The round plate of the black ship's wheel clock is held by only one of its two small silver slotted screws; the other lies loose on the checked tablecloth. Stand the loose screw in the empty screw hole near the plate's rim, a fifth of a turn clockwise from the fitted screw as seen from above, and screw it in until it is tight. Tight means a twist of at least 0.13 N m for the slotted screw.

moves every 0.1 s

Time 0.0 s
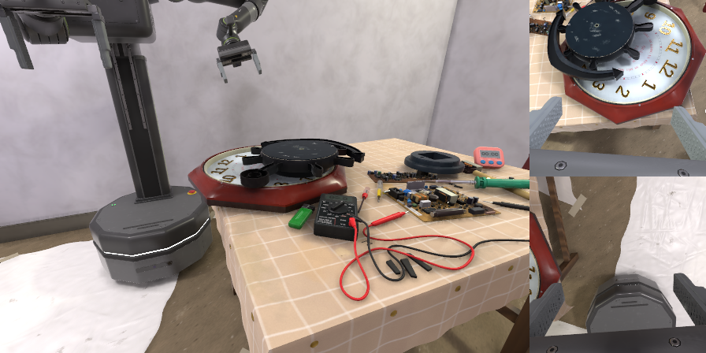C521 R414491368500600500405500468110e366461419 L482494471529573438404520480110e491416562

R499499501 L499499501
L511501499499496499500
L529504496497489497500
L542504492495482497500
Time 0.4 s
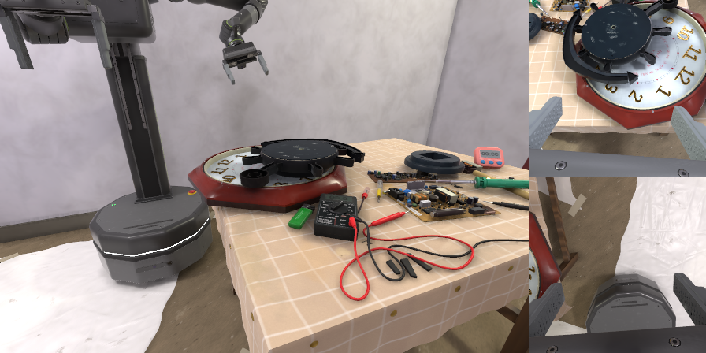C521 R414491368500600500405500468110e366461419 L491496470537571440408522469110e491419563

L546502488492477498500
L544501485490475501500
L540503485490475503500
L535505485490475505500
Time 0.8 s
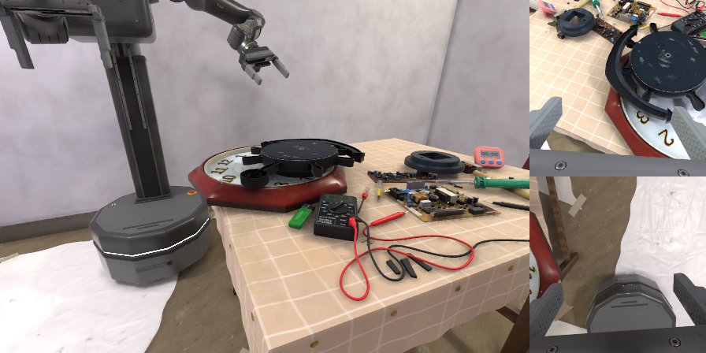C521 R414491369500600500405500468110e366461419 L510497464557564448426513435110e487437562

L529508484490475507500
L523511482490476509500
L517514479490477510500
L510516475491479513500
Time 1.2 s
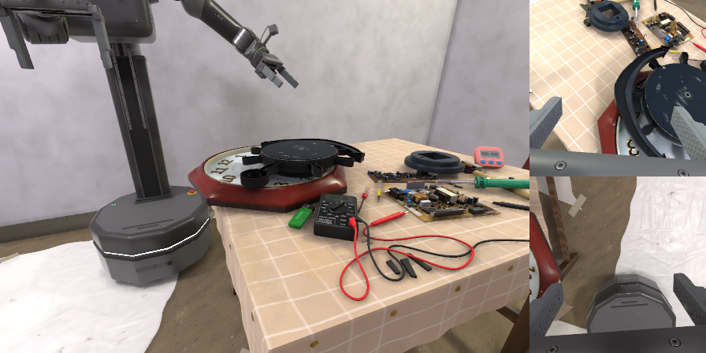C521 R414491369500600500405500468110e366461419 L520503455564566461454492412110e482460552

L502517470491480516500
L493518464492481518500
L483519457492483519500
L474516452493486520500
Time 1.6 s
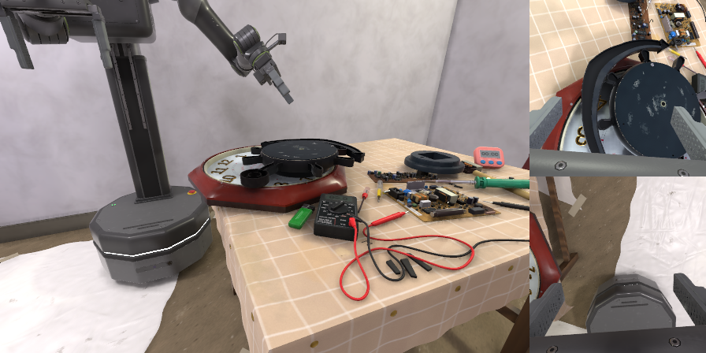C521 R414491368500600500405500468110e366461419 L517512438554578467485471406110e477478530

L468512449495489521500
L463507449496492521500
L459503450497495519500
L463499459498497515500
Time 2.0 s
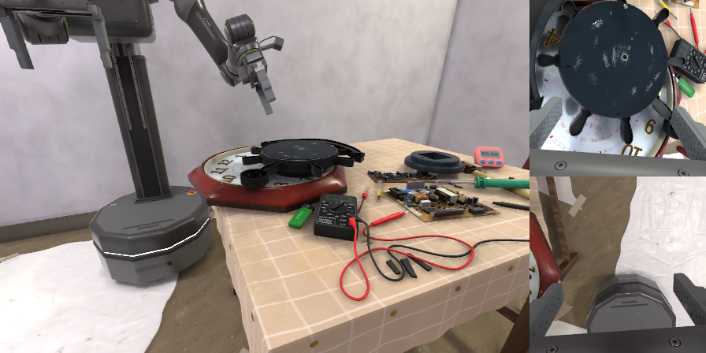C521 R414491368500600500405500468110e367461419 L502515414533589467505463407110e470487504

L471497471499498511500
L483497484499499507500
L493498495
hold
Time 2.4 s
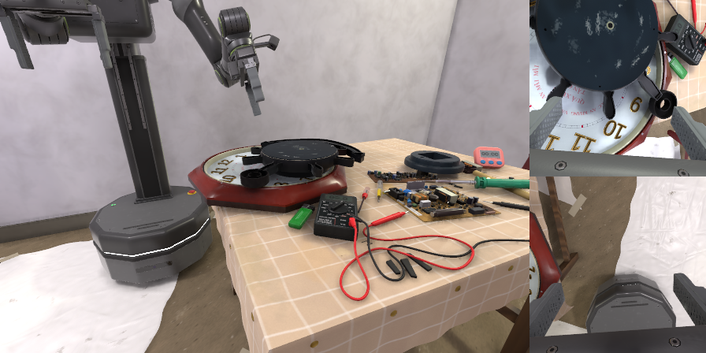C521 R414491369500600500405500468110e367461419 L496515408526591466509463408110e467488494

hold
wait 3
L499498501
hold
hold
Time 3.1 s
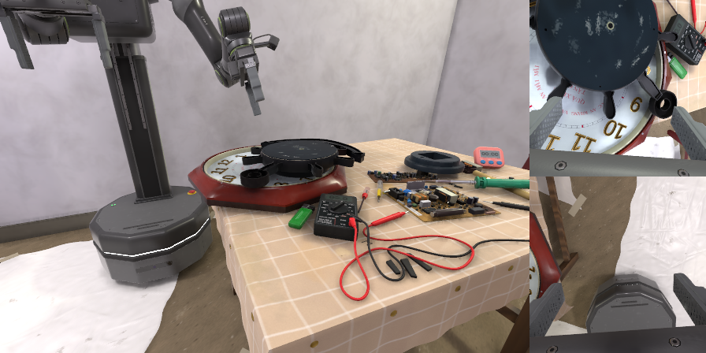C521 R414491369500600500405500468110e367461419 L496515408526591466509463408110e467488495

L499499500501500500494
L497505498503499501500
L495512495506497501500
L493520492510496502500
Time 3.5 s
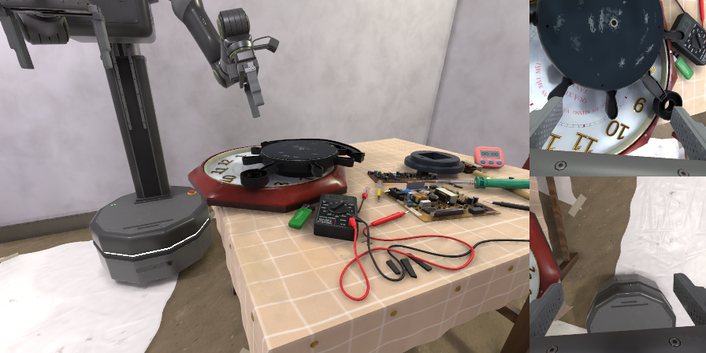C521 R414491369500600500405500468110e367461419 L495518407525592471512468406104e465489491

L491526489513495502494
L491531488514494502500
L491534489514494502494
L491537491512495502500
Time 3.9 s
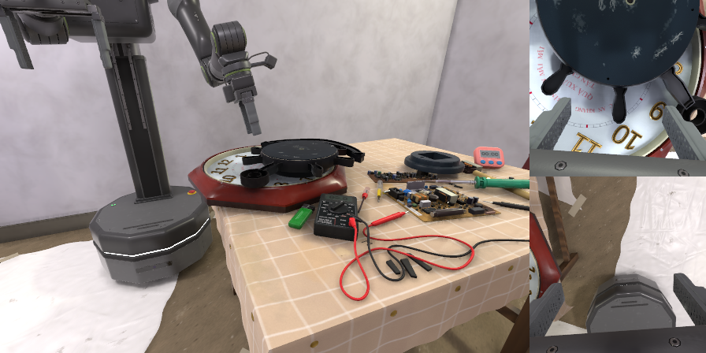C521 R414491368500600500405500468110e367461419 L492532402522597493521488403092e458487475

L492538492510496501494
L494531495507497500500
L496522498503498500494
L498514500501499500500
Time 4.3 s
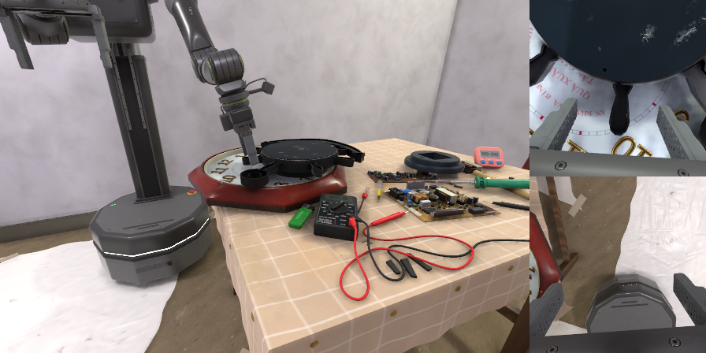C521 R414491368500600500405500468110e367461419 L490546399520598505526500403080e454484465

L500507501500500500494
L500502501
L499500501500500500494
hold
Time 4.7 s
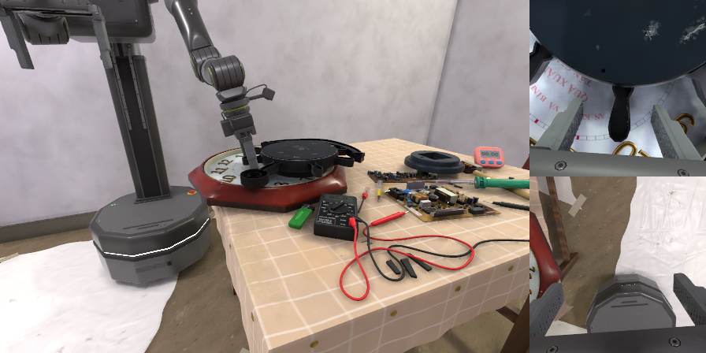C521 R414491369500600500405500468110e367461419 L490548399520598505526500403068e454484464

L499498501500500500494
hold
L499499501500500499494
hold
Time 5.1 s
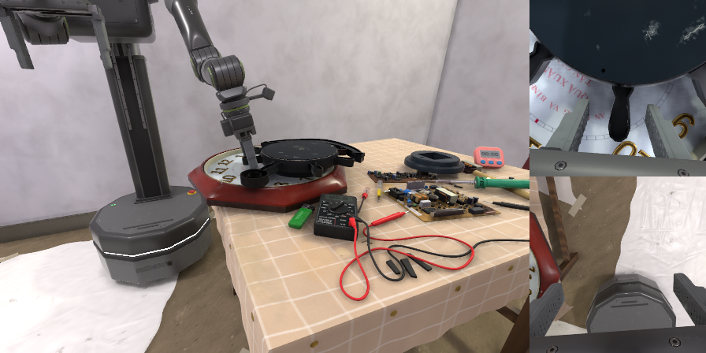C521 R414491369500600500405500468110e367461419 L490548399520598505526500403056e454484464

L499499501500500500494
hold
L500498501500500500494
hold
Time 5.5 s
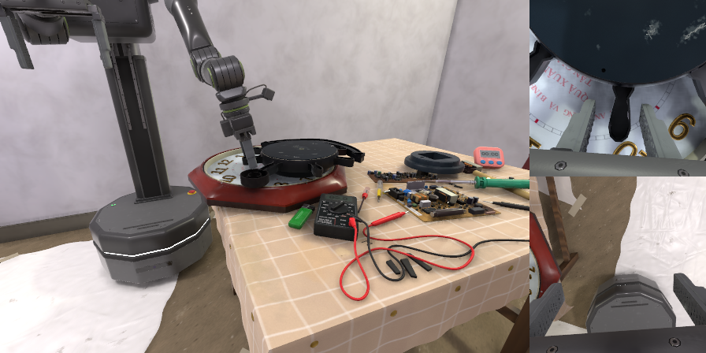C521 R414491368500600500405500468110e367461419 L490548399520598506526500403044e454484464

L499498500500500500494
hold
L499499501500500500494
hold
